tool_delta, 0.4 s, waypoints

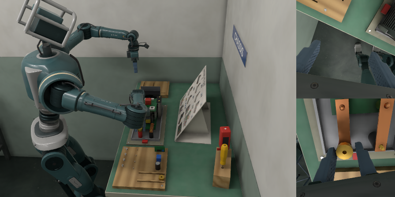R -84 942 1266, -1 100 0, 100 1 6, 33. L -116 780 1698, 0 100 0, 11 0 -99, 84. Base. Camera 995, -2 51 86, 100 4 0

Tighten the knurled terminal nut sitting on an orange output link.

R501502499500499390500 L500500500
